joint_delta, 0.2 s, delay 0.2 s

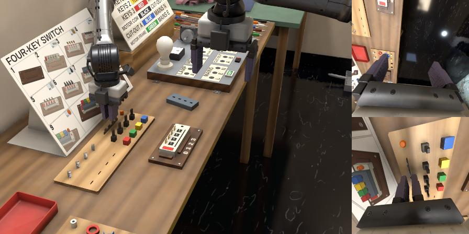R joints -9 54 -29 102 43 -68 29, 296 -405 855, 0 0 -100, 0 100 0, 10. L joints 70 11 -80 94 71 -97 80, 477 -39 1141, 0 0 -100, 0 100 0, 94. Torso joints 551. Base. Camera 1263 150 1528, -80 -29 -53, -35 94 0

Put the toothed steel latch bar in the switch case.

R504490495482494508492500 B500500500
